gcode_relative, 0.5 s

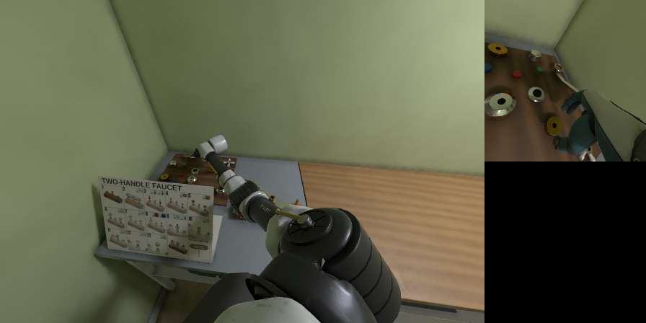R 627 -441 66, 0 0 -100, 97 -25 0, 51, tips 15 14 124, 24 80 125, 6 80 125, -10 40 66, -21 39 60. Base. Head -48 42. Camera 49 -67 689, 50 -55 -67, -74 -67 0

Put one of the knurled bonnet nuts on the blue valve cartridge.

G91 G1 X-0.9 Y0.2 Z-30.8 A0.0 B0.0 C0.0 S51.2
